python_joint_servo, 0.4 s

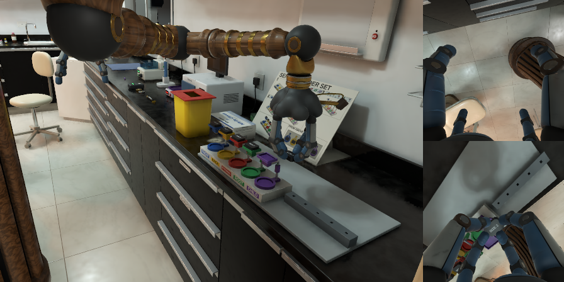R joints -17 82 89 125 99 95 -73, 441 -563 164, 3 -3 -100, -82 57 -4, 24, tips 0 -21 178, 29 0 178, 0 22 178, -27 -1 178. L joints 66 105 -87 132 -77 83 -25, 508 266 263, 0 0 -100, 0 -100 0, 195, tips 0 110 179, 110 0 179, 0 -110 179, -110 0 179. Torso joints 380. Base. Camera -336 -696 506, 83 40 -39, 45 -89 4
right.servo_j([-0.293, 1.427, 1.558, 2.187, 1.724, 1.651, -1.280])
right.gripper.move(0.024)
right.move_thumb(0.000, -0.021, 0.178)
right.move_index(0.029, 0.000, 0.178)
right.move_middle(0.000, 0.022, 0.178)
right.move_ring(-0.027, -0.001, 0.178)
left.servo_j([1.156, 1.828, -1.518, 2.297, -1.345, 1.441, -0.438])
left.gripper.move(0.195)
left.move_thumb(0.000, 0.110, 0.179)
left.move_index(0.110, 0.000, 0.179)
left.move_middle(0.000, -0.110, 0.179)
left.move_ring(-0.110, 0.000, 0.179)
torso.move(0.380)
base.move(0.000, 0.000, 0.000)

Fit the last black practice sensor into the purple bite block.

right.servo_j([-0.467, 1.442, 1.529, 2.317, 1.673, 1.679, -1.249])
right.gripper.move(0.009)
right.move_thumb(0.000, -0.012, 0.174)
right.move_index(0.015, 0.000, 0.172)
right.move_middle(0.000, 0.008, 0.171)
right.move_ring(-0.013, 0.000, 0.172)
left.servo_j([1.156, 1.828, -1.519, 2.297, -1.346, 1.439, -0.437])
